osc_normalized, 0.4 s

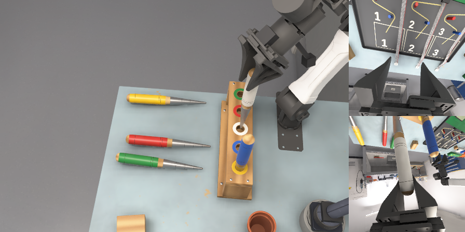R 227 -186 1128, 64 42 -64, -55 84 1, 25. L 399 297 926, 6 2 -100, 0 100 2, 75. Camera 320 307 1795, 7 -51 -86, -99 -10 -2

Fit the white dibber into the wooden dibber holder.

[-0.009, -0.012, -0.141, -0.001, 0.006, -0.004, 0.59, 0.000, 0.000, 0.000, 0.000, 0.000, 0.000, -1.00]
